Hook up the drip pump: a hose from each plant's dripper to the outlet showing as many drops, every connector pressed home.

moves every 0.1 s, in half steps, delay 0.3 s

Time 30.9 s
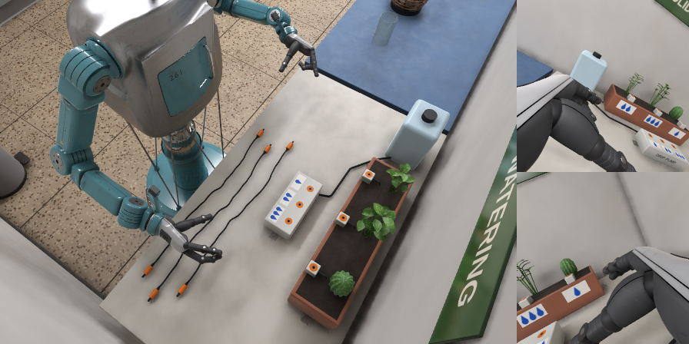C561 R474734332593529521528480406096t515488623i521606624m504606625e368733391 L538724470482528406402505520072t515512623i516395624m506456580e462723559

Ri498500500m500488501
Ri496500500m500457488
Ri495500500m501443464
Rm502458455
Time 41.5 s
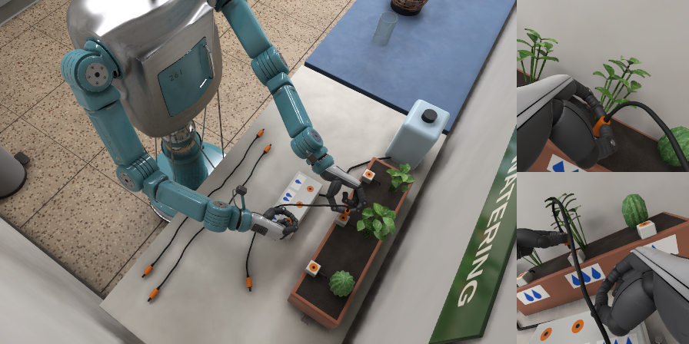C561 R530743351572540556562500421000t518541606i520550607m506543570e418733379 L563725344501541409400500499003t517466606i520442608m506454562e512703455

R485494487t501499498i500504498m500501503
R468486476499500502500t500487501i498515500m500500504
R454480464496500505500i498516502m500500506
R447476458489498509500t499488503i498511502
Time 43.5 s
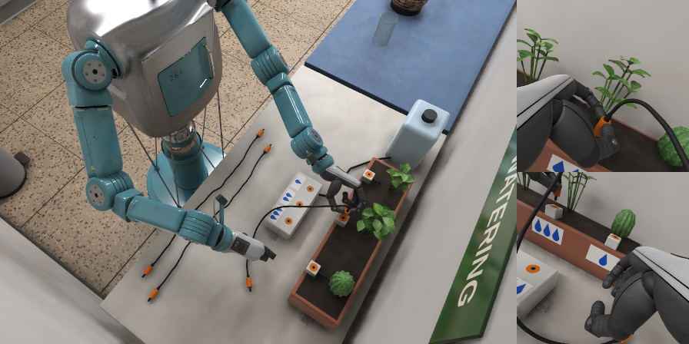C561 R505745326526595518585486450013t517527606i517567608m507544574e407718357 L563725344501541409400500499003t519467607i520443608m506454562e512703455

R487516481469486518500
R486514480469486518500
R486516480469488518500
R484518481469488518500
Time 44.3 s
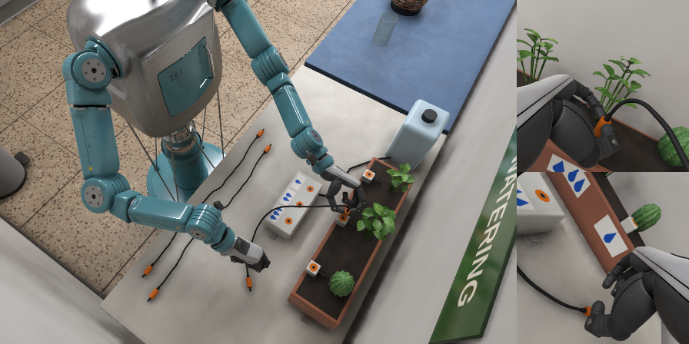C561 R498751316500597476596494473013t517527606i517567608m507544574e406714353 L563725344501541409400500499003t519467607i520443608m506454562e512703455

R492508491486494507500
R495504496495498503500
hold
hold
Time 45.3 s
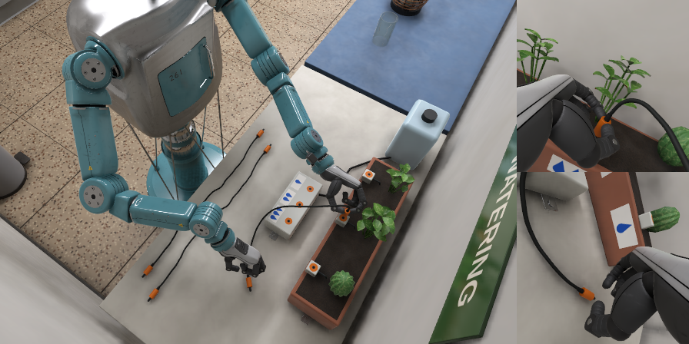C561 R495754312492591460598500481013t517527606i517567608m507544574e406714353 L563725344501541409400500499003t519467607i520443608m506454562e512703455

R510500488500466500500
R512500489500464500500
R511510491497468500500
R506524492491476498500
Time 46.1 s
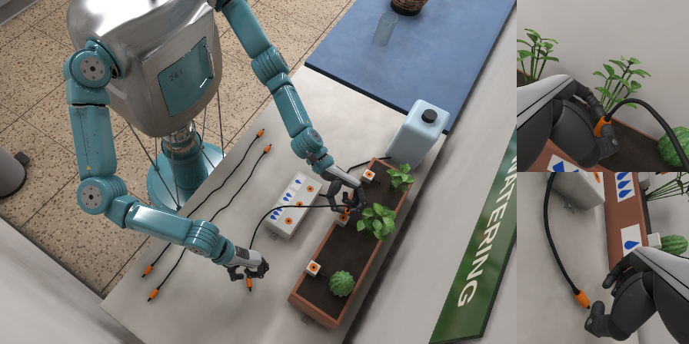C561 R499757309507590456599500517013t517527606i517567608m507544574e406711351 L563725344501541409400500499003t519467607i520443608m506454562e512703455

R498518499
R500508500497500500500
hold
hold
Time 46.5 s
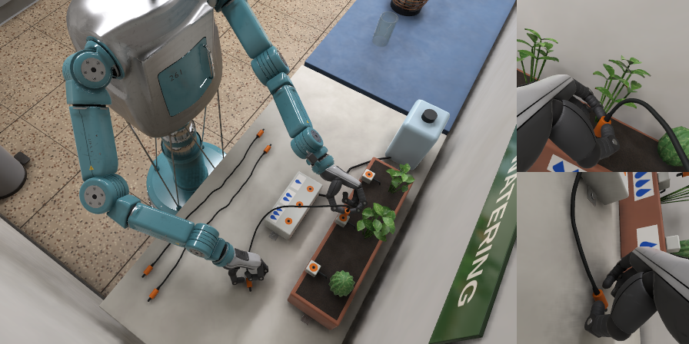C561 R499765308509587451598500519013t517527606i517567608m507544574e406713353 L563725344501541409400500499003t519467607i520443608m506454562e512703455

R500500500
Rt501503500i500497500
Rt501505500i501495500
hold
Ri500495500
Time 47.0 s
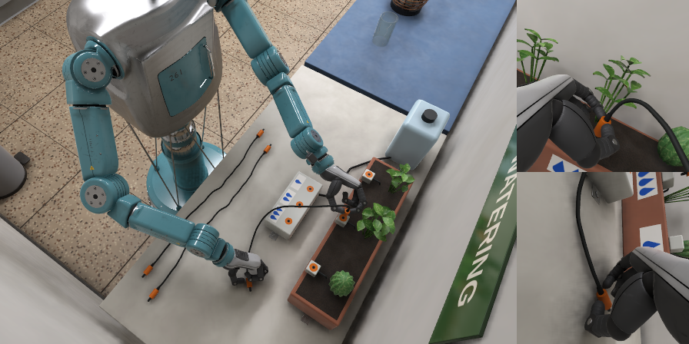C561 R499766308509586450598500519012t517528606i517566608m507544574e406714353 L563725344501541409400500499003t519467607i520443608m506454562e512703455

Rt500502500i500495500
Ri501495500
Rt500498500i500499500
Rt500506496i501494496m500500498
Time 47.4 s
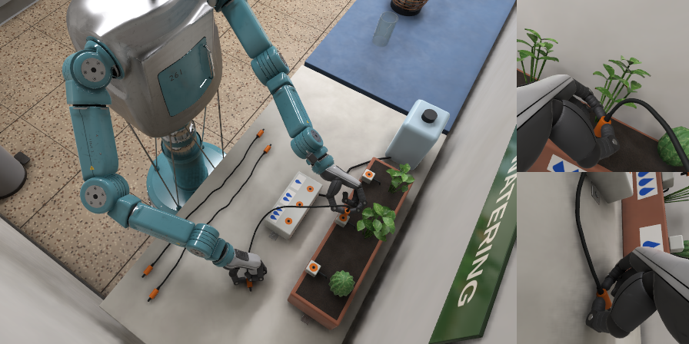C561 R499766308509586450598500519005t518532606i518560608m507544574e406714353 L563725344501541409400500499003t519467607i520443608m506454562e512703455

Rt502515492i503487491m500500497
Rt503519489i504483488m500500497
R500498500t502514493i503486492m500500497
R500492500506500500500t501511495i503488494m500500497
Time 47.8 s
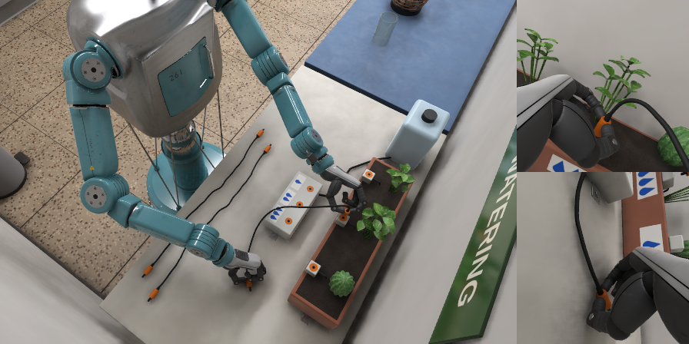C561 R499766308509586450598500519003t518533605i518558607m507544573e406714353 L563725344501541409400500499003t519467607i520443608m506454562e512703455

R501482498513502500500t500507498i502491496m500500497
R503470500521504502500m500500497
R504462501528504500500i496491495m500500497
R509462505532508496500
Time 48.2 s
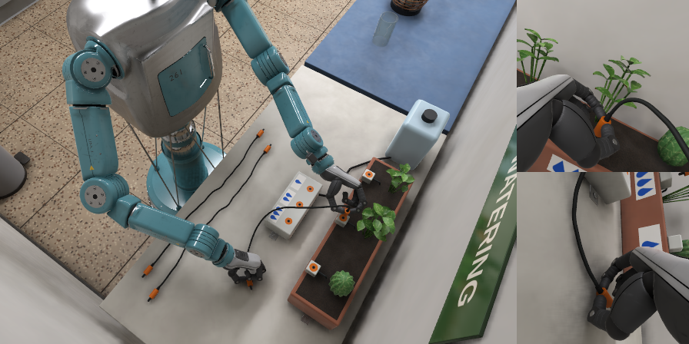C561 R499764309509588454598500518001t517535605i524557608m507544569e407713352 L563725344501541409400500499003t519467607i520443608m506454562e512703455

R514466509532512493500m500500497
R518470510533516492500
R519474511533518489500
R519474511532520487500t502508496m500501498
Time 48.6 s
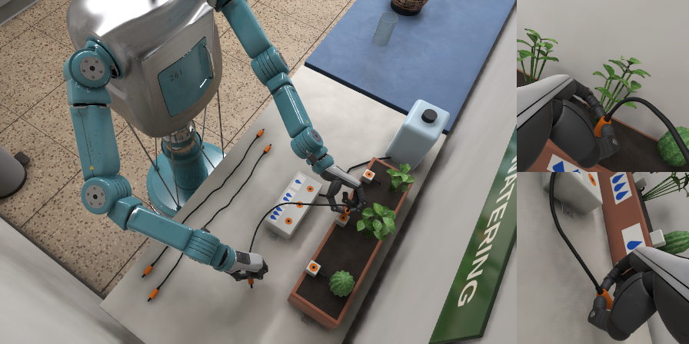C561 R501757310509596474599494512002t518534606i518558608m507544565e410709350 L563725344501541409400500499003t519467607i520443608m506454562e512703455

R518476513532520487500
R518476513532518487500
R518476513530518489500
R517476511530518489500
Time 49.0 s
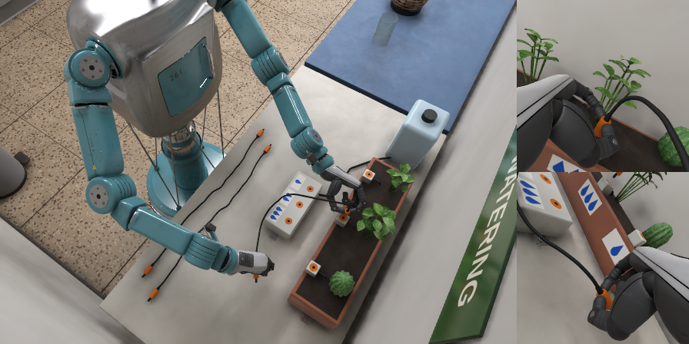C561 R505752314515599496599485496002t518534606i518558608m507545563e413709351 L563725344501541409400500499003t519467607i520443608m506454562e512703455

R517476511532518487500
R517478514532518487500
R517478517532518487500
R518482523533518489500
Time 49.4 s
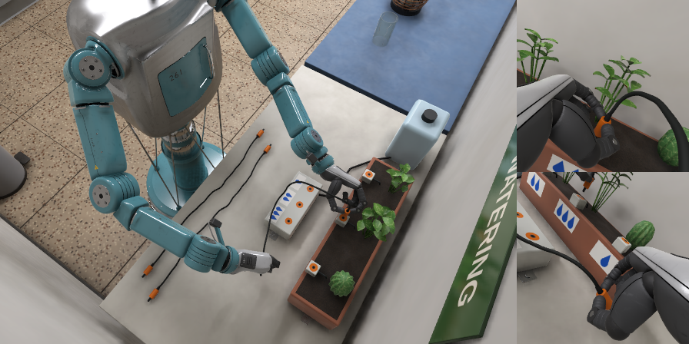C561 R509746317524596516595479479002t519534606i518558608m507545562e414709351 L563725344501541409400500499003t520467607i520443608m506454562e512703455

R517486530533518489500
R517490538532518487500
R518494544532518487500
R519494545532518487500e484524516
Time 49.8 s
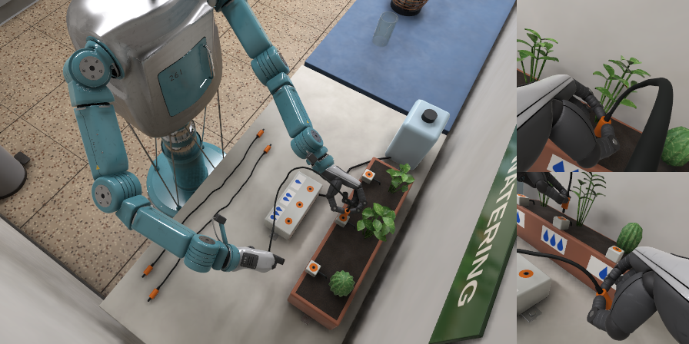C561 R513742322536587534590478461002t519534606i518558608m507545562e414712353 L563725344501541409400500499003t520467607i520443608m506454562e512703455

R518496544530518489500
R518496544530518489500
R517494545532518487500
R518494547533518489500
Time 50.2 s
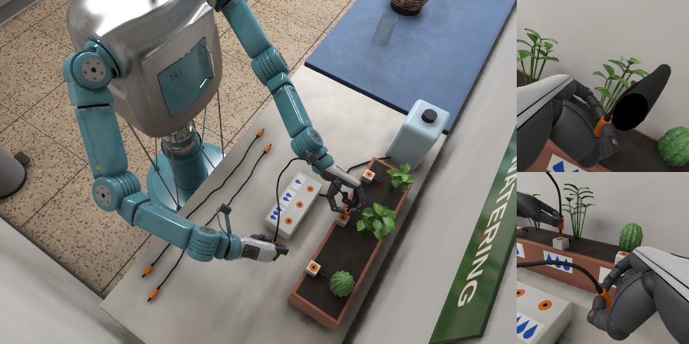C561 R518740332548574546582482445002t519534606i518558608m507545562e411717356 L563725344501541409400500499003t520467607i520443608m506454562e513704455

R518496547533518489500
R521500544532518487500
R522508542527516489500
R524518536523514491500
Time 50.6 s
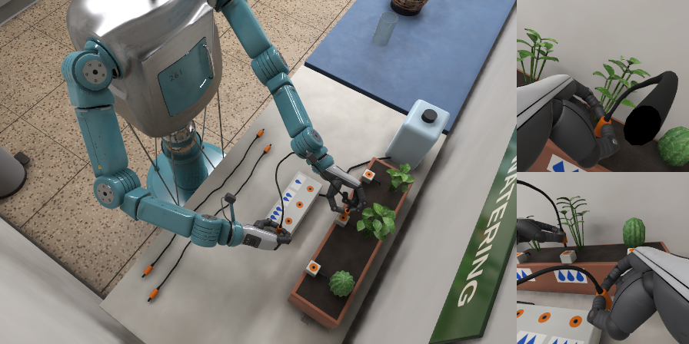C561 R522738342560558555572490431002t519534606i518558608m507545562e410723362 L563725344501541409400500499003t520467607i520443608m506454562e513704455

R524528531519512493500
R520528522512508495500
R515520513507504498500t500507497i502490494
R508510506
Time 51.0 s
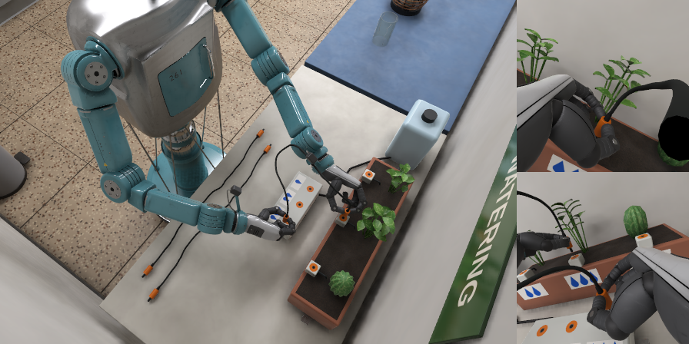C561 R527741350570543557564498423002t519534606i518558608m507545562e412729370 L563725344501541409400500499003t520467607i520443608m506454562e513704455

hold
hold
hold
hold
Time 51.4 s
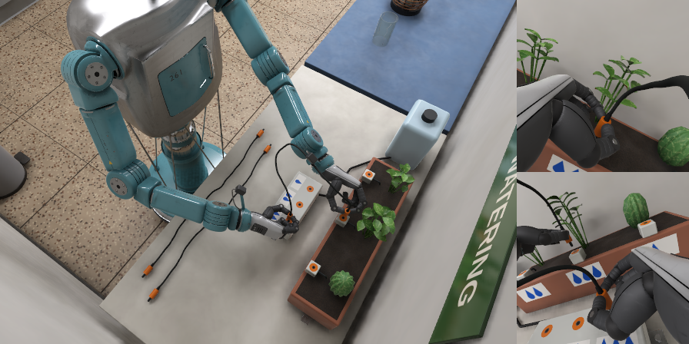C561 R529744352571541557562500422003t518534606i519558608m507545562e413730372 L563725344501541409400500499003t520467607i520443608m506454562e513704455

R501504498503500500500 L502508501495500496500
R500508497 L502514501494500492500
R498508499503502500500 L502516501495500493500e497502500
R498508499 L500510500e503496500
R500510500 L502510501e503496500
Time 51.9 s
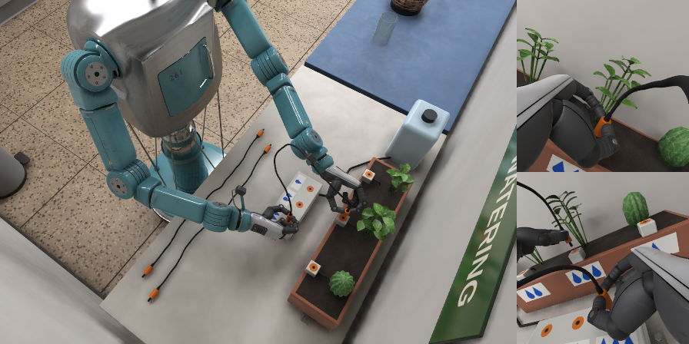C561 R529745352571540558563501422003t518534606i519558608m507545562e413730372 L564726344502539408400503499003t520467607i520443608m506454562e512705455

R500512500 L500510500t500491496i500509495e500498497
R500512500 L500510500e500496497
R500510500 L498510499e500496497
Lt500490495i502510494e498498499
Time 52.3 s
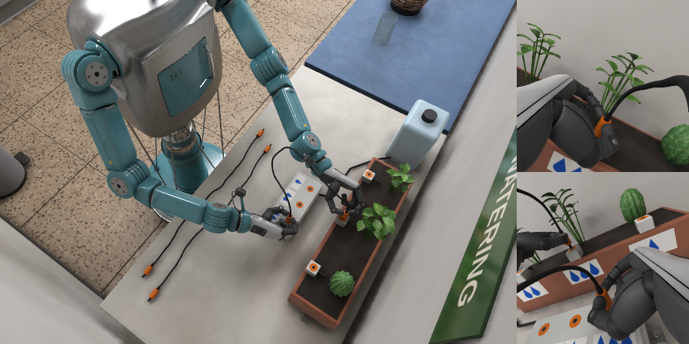C561 R529747351572540557562501421003t518534606i519558608m507545562e413730373 L564729344502538408400504499003t520467607i519443608m506454562e512704455

Rt501509496i502488492 Lt501488494i503512492
Rt501512495i502486491 Lt501486493i503514491
Rt502514493i504485489 Lt501484492i504516490
Rt502516492i503483488 Lt501482490i504517488
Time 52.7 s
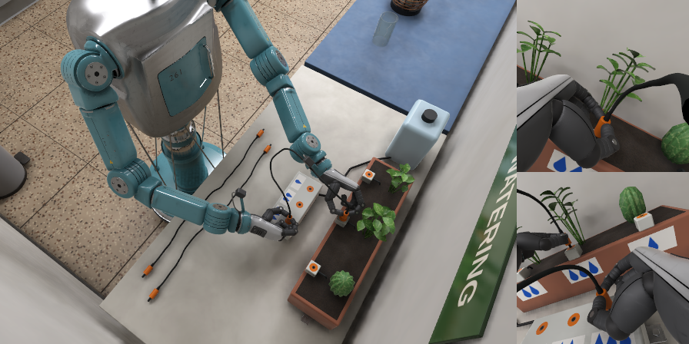C561 R529747351572539557562501421003t518534606i518558608m507545562e414730373 L564729344502538407400504499003t519467606i518442608m506454562e512703454

R500504500t502518491i503482487 Lt501480489i504519487
Rt502518490i504481486
Lt501481489i504519486
hold
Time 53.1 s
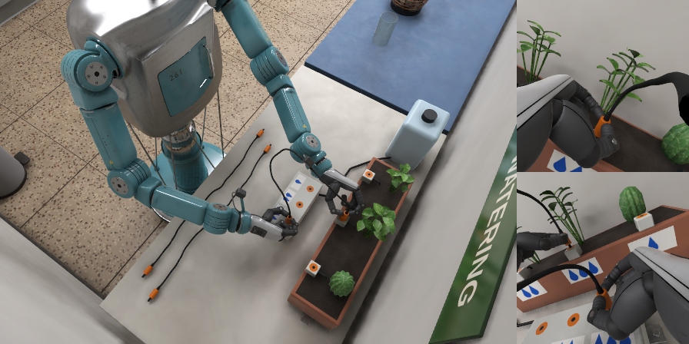C561 R529747351572539557562501421002t518534606i518558608m507545562e414730373 L564729344502538407400504500003t519466606i518442608m506454562e512703454

hold
Rt502520489i504479484 Lt501479487i504521484
Rt502521488i504478483 Lt501478486
Le491508498
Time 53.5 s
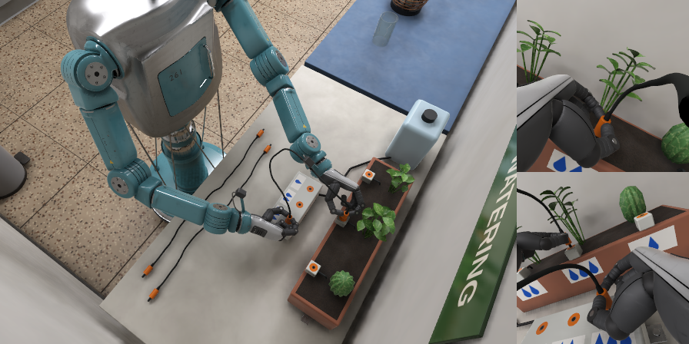C561 R529747352572539557562501421002t519534605i519558608m507545562e414730373 L564729344502538407400504499003t520466606i519442608m506454562e512703454

Ri505478483 Li504522483
R497510500494500498500 L500510503500498494500
R497516500488500492500 L499516502500498484500
R497522500485500490500 L500522503501498480500
R497528500485500490500 L502524501500500482500
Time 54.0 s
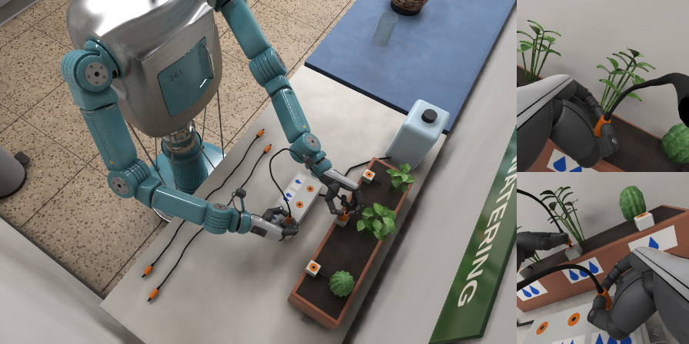C561 R529747352572539557562499421002t518534606i518558608m507545562e414731373 L564729344503538407400506499002t520466606i519442608m506454562e511704454

R498528499488500492500 L507516501499498483500
R497530497491500495500 L506522502500498487500e476494482
R497532500494500498500 L500530503502500494500e475504487
R495532503497500500500t500521487i505479485 L496534505504500498500e484510497
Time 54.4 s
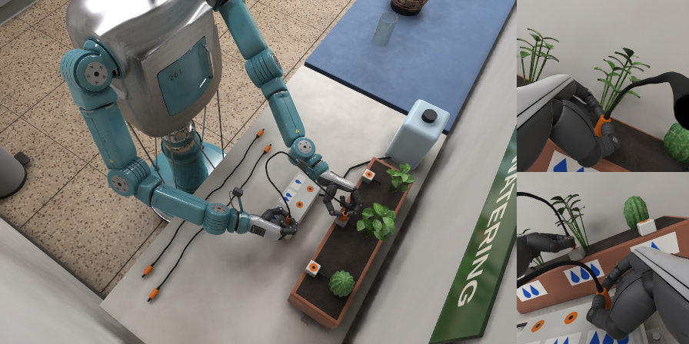C561 R530749352576539552561486422001t521535605i518558608m507545562e413732375 L564731344508536407402520499002t521465606i519443608m506454562e508702451

R496532505 L498534506i504521485e493514505
R497532503500498503500 Le498514506
hold
R497530503
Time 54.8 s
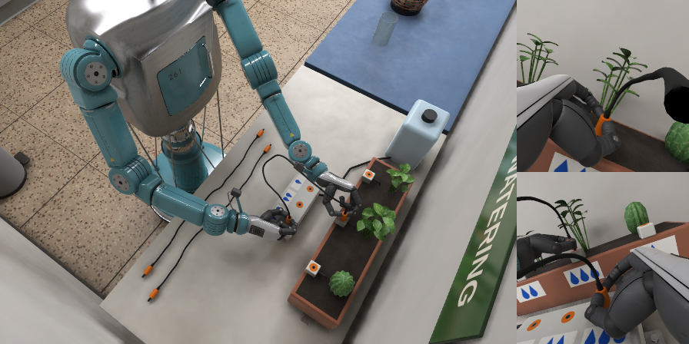C561 R529750351577538551560481422001t523535605i519558607m507545562e414733376 L563731344510535407403524499002t523465605i519442607m506454562e505702449

hold
hold
hold
R496530505496500502500
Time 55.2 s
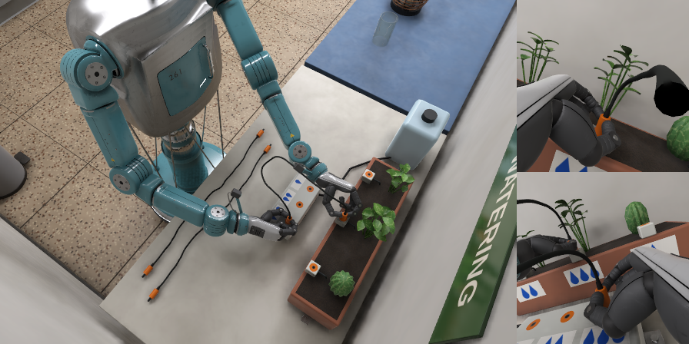C561 R530750351577538551560481423001t524536605i519558607m507545562e414733376 L563732344510536407403524499001t523464606i519442608m506454562e505702449

R495532506493500499500
R498532506
R500532506
hold
R499524504502498501500
hold
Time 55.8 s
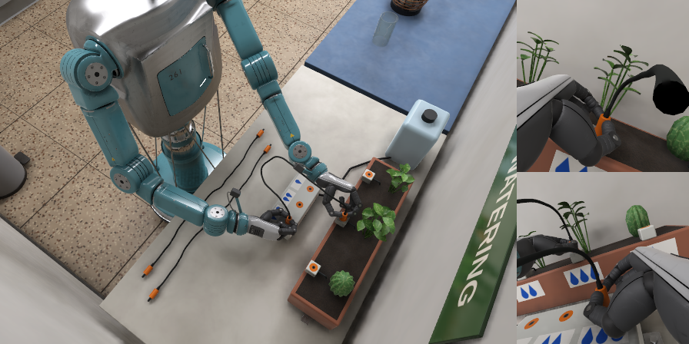C561 R530750351578538549560477423000t525536604i518558607m507545562e414733378 L563732344510536407403524499001t523464606i519442608m506454562e505702449

hold
hold
R499516504506500508500 L500518503502500507500
R497508503511500512500 L502510501501500511500
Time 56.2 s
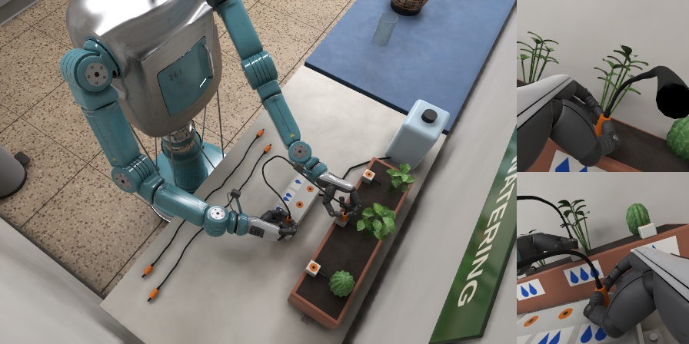C561 R530751351578538550560477424000t525536605i518558607m507545562e415733378 L563732344510536407403524499001t523464606i519442608m506454562e505702449

R499500502512498510500 L502500501502500513500
R500494500514498509500e492486478 L502492501501500511500
R500494500 L502492501499500507500
Lt500480487i505520486
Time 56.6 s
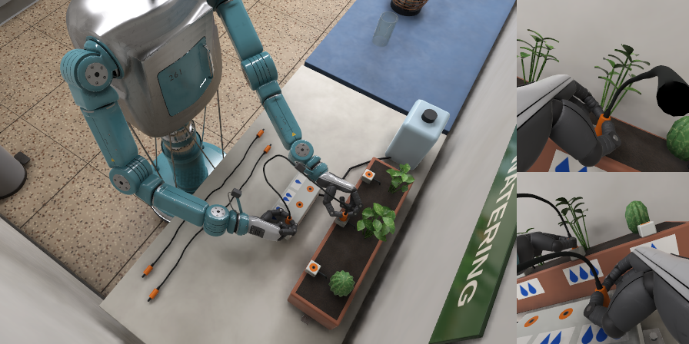C561 R529751351576539551561482423001t524536605i518558608m507545562e413732375 L564732344508537407402519499001t522465606i519442608m506454562e504705450

R500500500 L500498503
R500504500 L500500503t501479485i505522484
L502502501
L502502501
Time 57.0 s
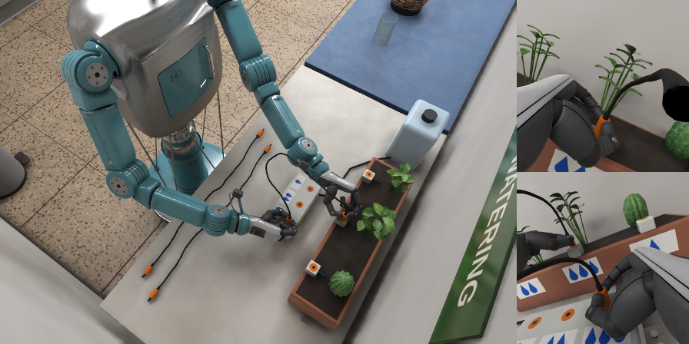C561 R529750351575539554562488422001t522535605i518558608m507545562e412731373 L564732344506537407401515499002t521465606i518442608m506454562e503706451

hold
hold
Rt500516491i504483489 Lt501483490i504517489
Rt500506497i501493497 Lt500494497i501507497
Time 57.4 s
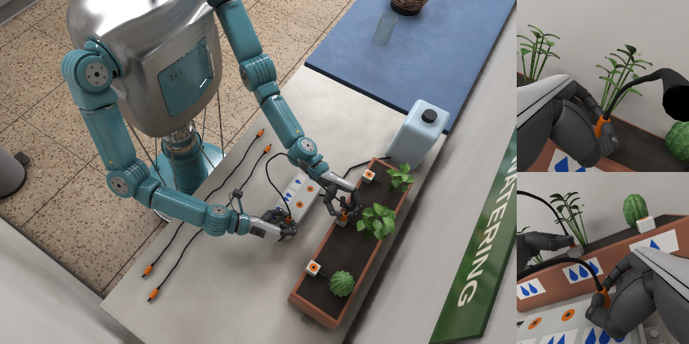C561 R529750351575539553562488422001t522535605i518558608m507545562e413731373 L564731344506537407401515499002t521465606i518442608m506454562e503706451

Rt500499500i500500501 Lt500501500i501500500
Rt500499500i500501500 Lt500501500i500499500
Rt500498500i500502500 Lt500501499i500498499
Ri500502499 Lt500502499i500498499
Rt499494500i499506499m500500502 Lt499505500i499494500m500501502
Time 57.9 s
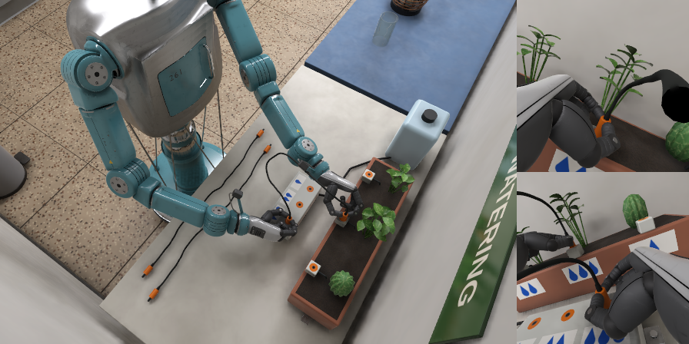C561 R529750351575539553562488422003t522534606i518559609m507545562e413731373 L564731344506537407401515499004t521467607i519441609m506454562e503706451

Rt497491502i499508499m500499506 Lt498509502i499493500m500502506
Rt496495501i499505500m500498507 Lt497505500m500502507
Rt497499500m500499507 Lt498501500m500501507
R498500499m500500506 Lm500500506
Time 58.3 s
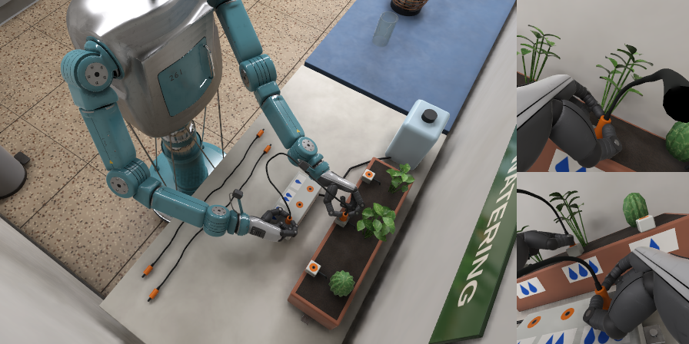C561 R529751351575539554562488422010t522529606i518564608m507545564e413731373 L564732344506537407401515499010t520471606i518436608m506455564e503706451

R494498495 L501498508t499499500
R485494490t499501500 L502494520e500540528
R470488480499500502500 L501486540501498498500e510560553
R458480470496502505500 L496480554504498498500m500500501e526564574
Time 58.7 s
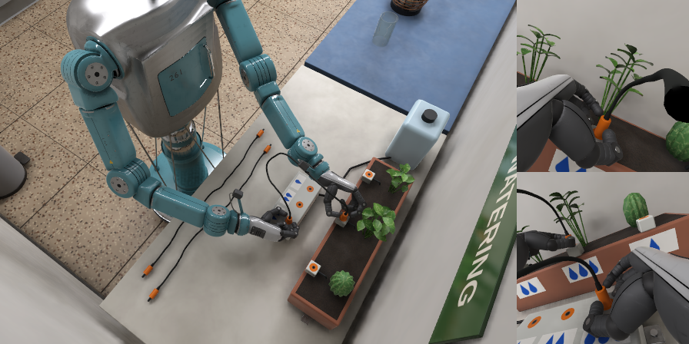C561 R529751351575539554562488422014t518526606i517567608m507543573e412731373 L564732344506537407401515499014t518474607i517433608m506457573e503707451

R444474461492502509500 L489478566511500499500e543552586
R437472457488500514500 L480482570518502500500e545536583
R435478456483498517500 L474494562525506498500
R437486457479498522500 L470506554531508495500
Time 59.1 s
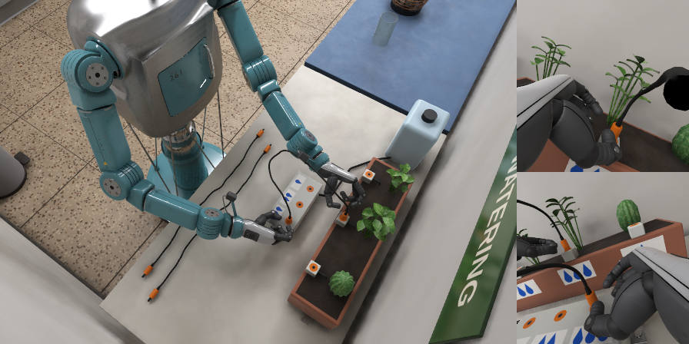C561 R522748346574542552561488422014t517527607i517567608m507543574e404729369 L564728353508540409401516498014t517474607i517433608m506457574e508719465

R438490458477496525500 L470516545535510493500
R440494463477496525500 L468522541535510493500
R440496463475496526500 L468524541535510493500
R442498464475496526500 L468524541535510493500
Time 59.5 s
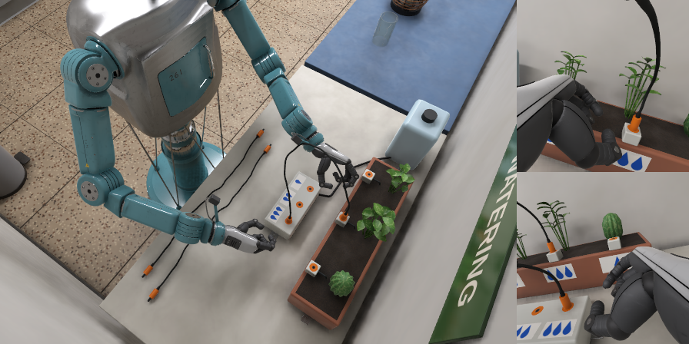C561 R510744338568556547563487424014t517527607i517567608m507543574e396725363 L559728365506554416402518504014t517474607i517433608m506457574e513723476

R442498464475494526500 L466522540535510493500e518496523
R442498464477494528500 L465524538535510493500e517494517
R441496461475496526500 L465524538535510493500
R442498464475496526500 L466526540536510491500
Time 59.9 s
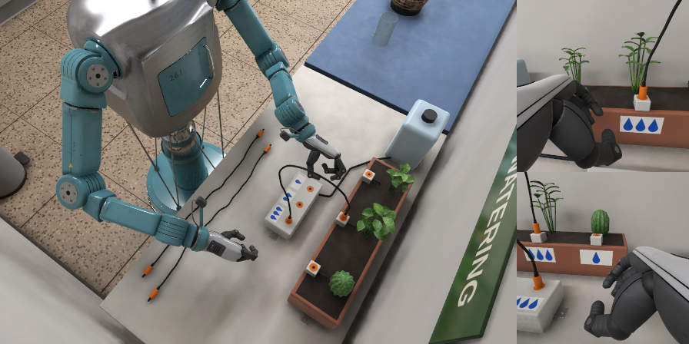C561 R495744329553577535569486429014t517527607i517567608m507543574e385716356 L551735376504575435404521518014t517474607i517433608m506457574e517723483

R439502467475496526500 L464524540536510491500
R436504467475496526500 L461522543535510493500
R433510467475496526500 L457522545535510493500
R431512470475496526500 L453520547535510493500
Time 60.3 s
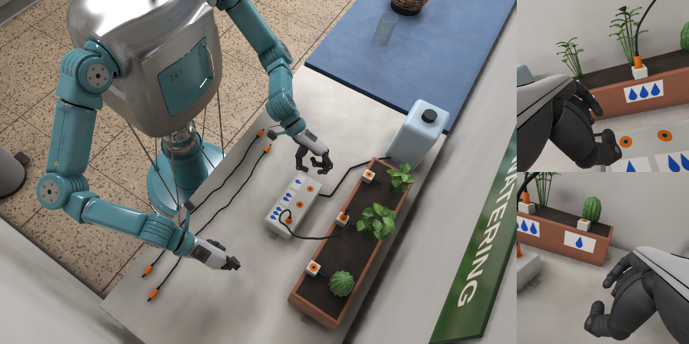C561 R484744321538589523573486433014t517527607i517567608m507543574e380710353 L544740384505588452406521528014t517474607i517433608m506457574e518723485

R428516473478496526500 L450520547536510491500e503498500
R428516473477496525500 L450520547536508491500e503496497
R428516473475496526500 L452520548535508493500
R428516473475496526500 L450520547535510493500
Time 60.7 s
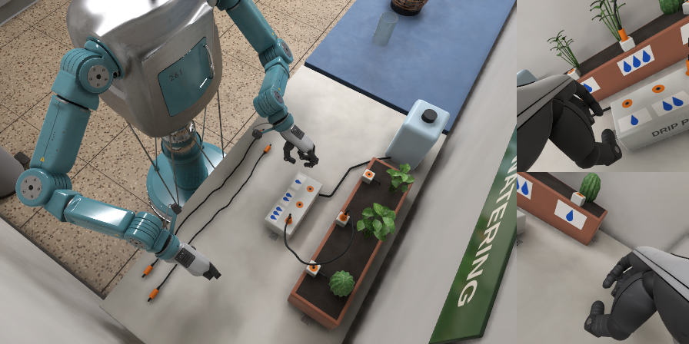C561 R467746313518598505578489438014t517527607i517567608m507543574e370700351 L534745396509597478411517541014t517474607i517433608m506457574e519723486

R428518473475496526500 L450520547536510494500
R430518475477496525500 L451520545535510493500
R441514479481496523500 L458516538529508493500
R455512483485496518500 L467514530524506494500e482510490
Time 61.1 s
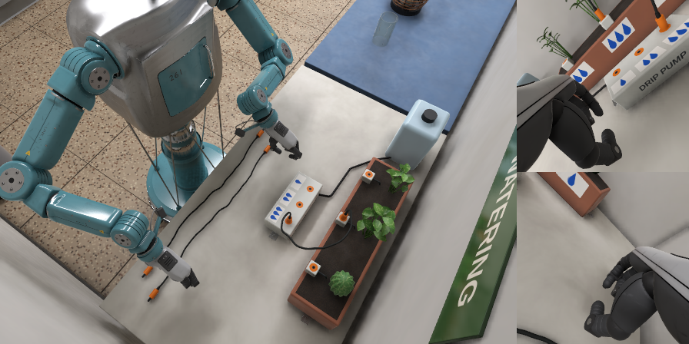C561 R451750307499599488581493442014t517527607i517567608m507543574e363692351 L524750407514599503415511551014t517474607i517433608m506457574e518724485

R460512485487498515500 L471510522519506496500e423552501
R463510487488498514500 L476510522518504497500e394568508
R469506490489498509500 L481512523515502497500e414548509
R482504493492500506500 L490508515510502498500e459520505
